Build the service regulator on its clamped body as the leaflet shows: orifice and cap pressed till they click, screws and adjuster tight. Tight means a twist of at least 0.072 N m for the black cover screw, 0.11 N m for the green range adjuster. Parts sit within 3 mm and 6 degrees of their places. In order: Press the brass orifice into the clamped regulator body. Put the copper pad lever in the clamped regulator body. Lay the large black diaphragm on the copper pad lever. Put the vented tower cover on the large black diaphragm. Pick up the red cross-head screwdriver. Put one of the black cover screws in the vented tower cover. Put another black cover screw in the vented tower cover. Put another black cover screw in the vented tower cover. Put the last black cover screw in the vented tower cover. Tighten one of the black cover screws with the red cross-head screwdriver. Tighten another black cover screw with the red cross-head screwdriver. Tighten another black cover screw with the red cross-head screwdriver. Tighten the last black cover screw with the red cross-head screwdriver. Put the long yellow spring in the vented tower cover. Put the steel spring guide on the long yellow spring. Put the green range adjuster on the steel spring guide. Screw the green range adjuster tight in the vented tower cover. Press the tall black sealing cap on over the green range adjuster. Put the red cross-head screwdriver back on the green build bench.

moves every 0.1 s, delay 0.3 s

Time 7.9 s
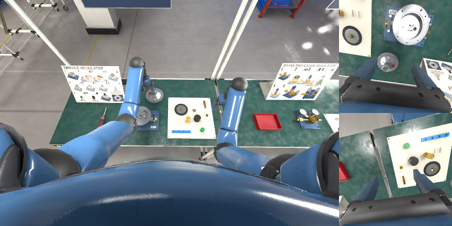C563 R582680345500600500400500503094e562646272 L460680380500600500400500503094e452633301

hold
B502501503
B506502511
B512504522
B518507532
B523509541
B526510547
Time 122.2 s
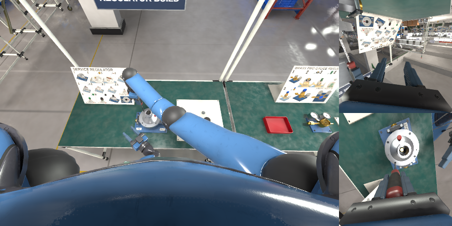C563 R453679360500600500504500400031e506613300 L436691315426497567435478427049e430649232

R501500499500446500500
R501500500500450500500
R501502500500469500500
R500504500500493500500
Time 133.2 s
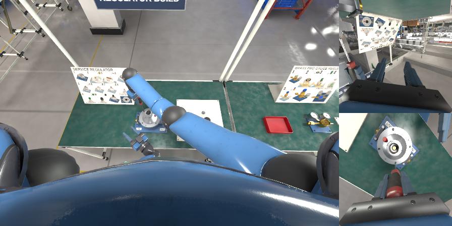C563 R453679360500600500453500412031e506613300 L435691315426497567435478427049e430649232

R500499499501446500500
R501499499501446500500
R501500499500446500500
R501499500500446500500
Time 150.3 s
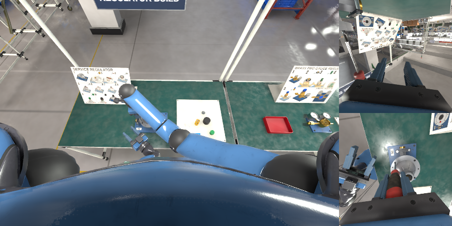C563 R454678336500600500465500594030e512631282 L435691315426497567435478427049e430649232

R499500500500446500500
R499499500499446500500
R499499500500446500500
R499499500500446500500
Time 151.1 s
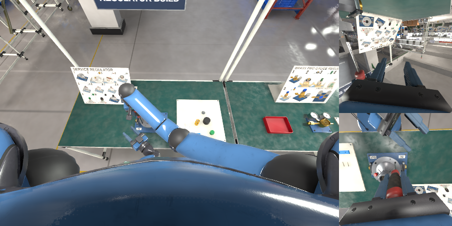C563 R453678337499600500410499457030e511630283 L436691315426497567435478427049e430649232

R500499498500446500500
R500499498500446500500
R500500499500446500500
R500500499501446500500
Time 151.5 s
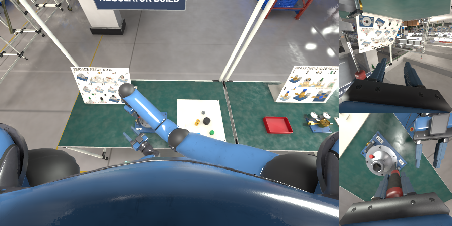C563 R453678336500600499462499408030e511630283 L436691315426497567435478427049e430649232

R500499499501446500500
R501499499500446500500
R501499499500446500500
R501500499500446500500
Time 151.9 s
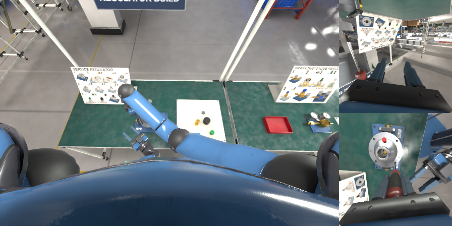C563 R453678336500600500552500414030e511631282 L436691315426497567435478427049e430649232

R501501500500449500500
R501503500500469500500
R501505500500493500500
R500504500500521500500
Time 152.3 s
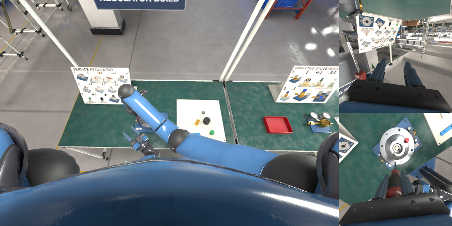C563 R453679335500600500596500474030e512631282 L436691315426497567435478427049e430649232

R499503499500544500500
R499503500500553500500
R499502501499555500500
R499502501499555500500
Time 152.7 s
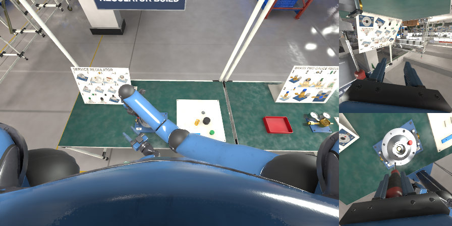C563 R453679336500600500584500446030e511631282 L435691316426497567435478427049e430649232

R499502500500555500500
R500502500501555501500
R500502501500555501500
R500502502500555501500
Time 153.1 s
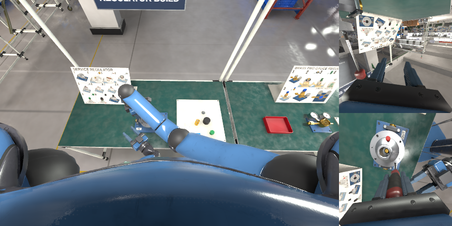C563 R453679336501600500517499401030e511630283 L435691315426497567435478427049e430649232

R500502501500555500500
R500502501500555500500
R500502501500555500500
R501502501501555501500
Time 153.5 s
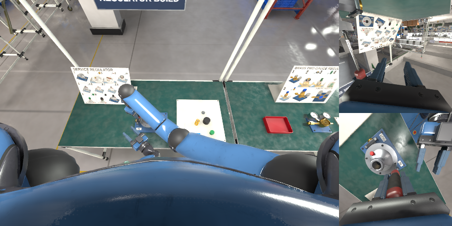C563 R453679336500600500431500428030e511630283 L435691316426497567435478427049e430649232

R501502501501555501500
R501502501500555501500
R501502501500555500500
R501502501501556500500
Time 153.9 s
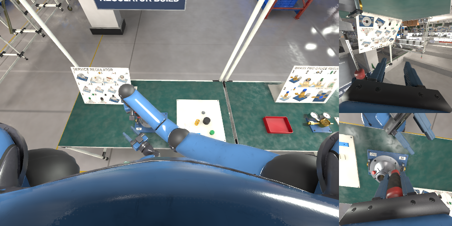C563 R453679337500600500400500492030e511630283 L435691316426497567435478427049e430649232

R501502500501556500500
R501502500501555500500
R501502500501555500500
R501502500500555500500
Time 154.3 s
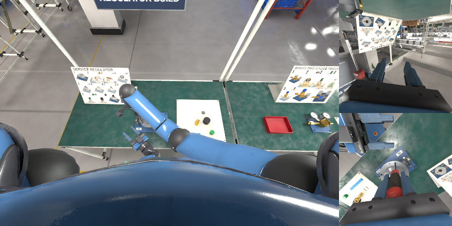C563 R453680337500600500428500569030e512631283 L435691316426497567435478427049e430649232

R501502499500555500500
R501502499500555500500
R501502499500551500500
R501502499500532500500
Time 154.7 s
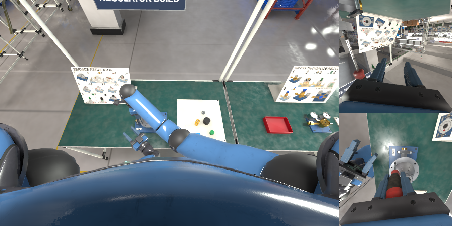C563 R454680336500600500502500600030e512631283 L435691316426497567435478427049e430649232

R500502499500512499500
hold
hold
R501499500500500500500
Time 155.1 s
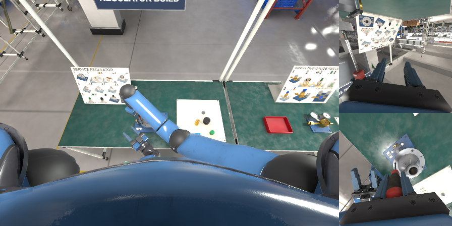C563 R454680336500600500549500587030e512631282 L435691316426497567435478427049e430649232

R501496500500496500500
R501496501500477500500
R500497501500457500500
R500499501500448500500
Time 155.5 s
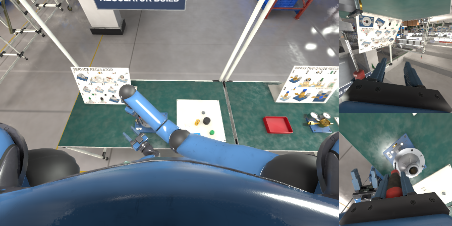C563 R454679336500600500547500588030e512631282 L436691315426497567435478427049e430649232

R500499501500446500500
R499499501500446500500
R499499500500446500500
R499500500500446500500
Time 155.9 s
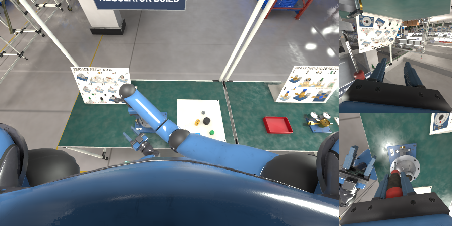C563 R454679336500600500475500597030e512631282 L435691315426497567435478427049e430649232

R499500500500446500500
R499499500500446500500
R499499500500446500500
R499500500500445500500
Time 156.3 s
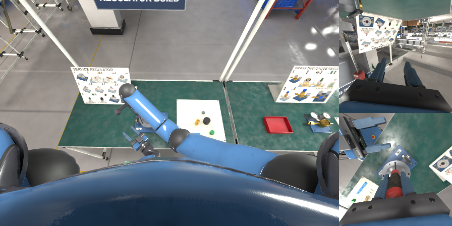C563 R453679337500600500412500547030e512631283 L436691315426497567435478427049e430649232

R499500499500446500500
R499499499500446500500
R499499499500446500500
R500500499500446500500
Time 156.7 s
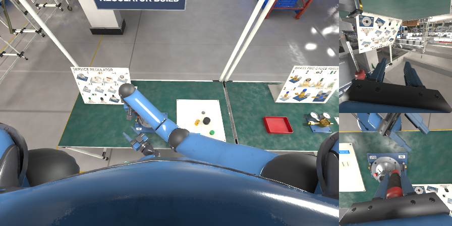C563 R453679337499600500406499467030e512630283 L436691315426497567435478427049e430649232

R500500499500446500500
R500499498500446500500
R500499498501446500500
R501500499501446500500
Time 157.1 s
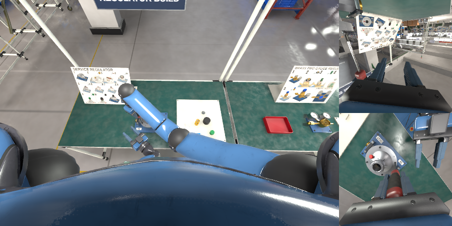C563 R453679336500600499461499408030e511630283 L436691315426497567435478427049e430649232

R501500499500445500500
R501499499500446500500
R501499499500446500500
R501500500500446500500
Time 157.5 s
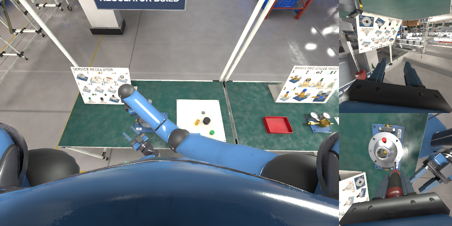C563 R453679336500600500543500410030e511631282 L436691315426497567435478427049e430649232

R501500500500449500500
R501502500500469500500
R500505500500493500500
R499504500501521500500
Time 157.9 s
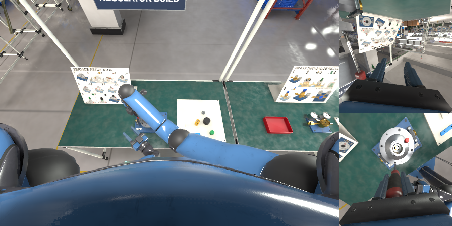C563 R453679335500600500595500468030e512631282 L436691315426497567435478427049e430649232

R499503499500544500500
R499503500500553500500
R499502501500555500500
R499502501500555501500
